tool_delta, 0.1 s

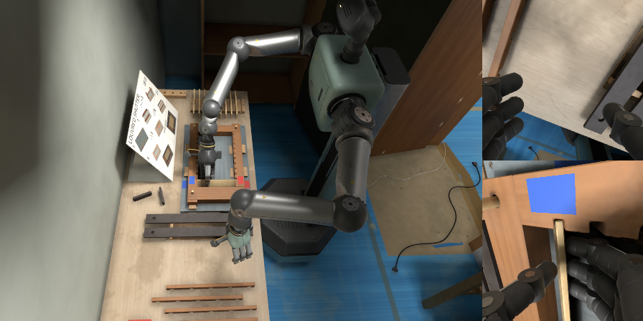R -35 1251 801, 3 84 -55, -6 55 83, 8, tips 0 -14 144, 23 11 146, 0 11 146, -23 11 147. L 80 1154 470, 0 100 1, -42 -1 91, 72, tips 0 46 145, 23 -44 147, 0 -44 146, -23 -44 147. Base. Camera 1289, 7 81 59, 100 -9 0

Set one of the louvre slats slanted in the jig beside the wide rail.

R500500500500500500504t500499500i500503500m500502499r500502499 L500500500500500500499t500500500i500499500m500500500r500499500 B500500500
